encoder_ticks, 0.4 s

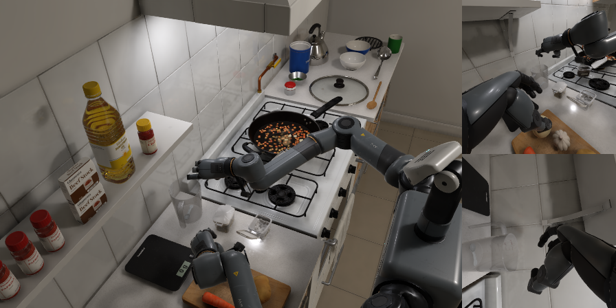R joints 80 54 -83 95 16 -51 43, 758 -106 237, 66 -40 -64, 70 65 31, 31, tips 17 14 110, 27 79 111, 6 44 75, -13 40 67. L joints 55 86 -48 122 103 -37 28, 560 135 223, -8 -50 -86, -89 43 -17, 60, tips 17 -9 124, 27 -85 125, 6 -85 125, -16 -86 121. Torso joints 699. Camera 159 712 1171, 38 -66 -65, -89 -46 -6
2962,2664,1106,3133,2233,1471,2538,31,17,14,110,27,79,111,6,44,75,-13,40,67,2668,3031,1507,3437,3219,1627,2363,60,17,-9,124,27,-85,125,6,-85,125,-16,-86,121,699

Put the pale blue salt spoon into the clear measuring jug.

2969,2704,1109,3210,2245,1430,2543,31,17,14,110,27,79,111,6,44,75,-13,40,67,2670,3032,1508,3438,3219,1626,2365,60,17,-8,124,27,-85,124,6,-86,125,-16,-85,121,697
